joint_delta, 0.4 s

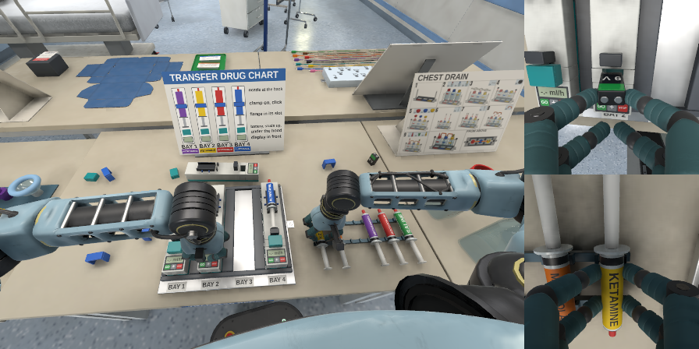R joints 62 72 -95 132 62 -73 -16, 314 -239 28, -1 0 -100, 17 99 0, 15, tips 18 -15 130, 19 16 131, -19 16 130, -19 -15 130. L joints 72 31 -91 129 -111 99 -2, 308 74 110, 6 12 -99, -16 -98 -13, 22, tips 19 19 131, 19 -19 131, -19 -9 129, -19 10 129. Torso joints 678. Base. Camera 126 -19 611, 59 -14 -79, -24 -97 0

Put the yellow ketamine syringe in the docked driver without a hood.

R500500500500500500500485t500517492i500471484m500473485r500528485 L493509493506479486504486t500498500i500504499m500496501r500504501 B500500500
